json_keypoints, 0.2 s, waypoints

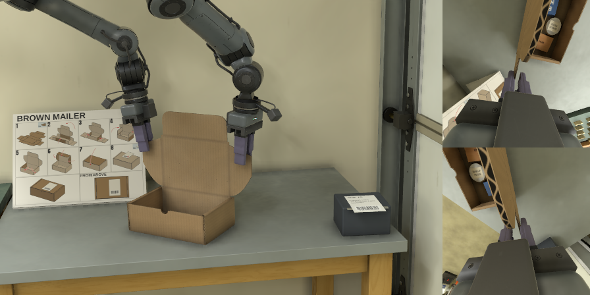R 606 -252 1005, -1 10 -100, 99 12 0, 20. L 563 41 1005, 3 -17 -98, -99 -17 0, 12. Base. Camera -722 -1225 1471, 76 60 -26, 61 -79 -3
{"right": {"points": [606.7, -263.6, 1123.9, 585.8, -254.3, 1004.4, 625.8, -249.4, 1004.6]}, "left": {"points": [558.8, 61.5, 1123.3, 546.9, 38.4, 1005.0, 578.5, 43.9, 1005.1]}, "base": [0.0, 0.0, 0.000]}

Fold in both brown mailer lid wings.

{"right": {"points": [599.8, -269.2, 1121.8, 586.9, -255.6, 1002.2, 618.9, -257.0, 1002.8]}, "left": {"points": [550.1, 59.9, 1121.0, 543.8, 34.3, 1002.8, 574.2, 44.7, 1003.3]}}
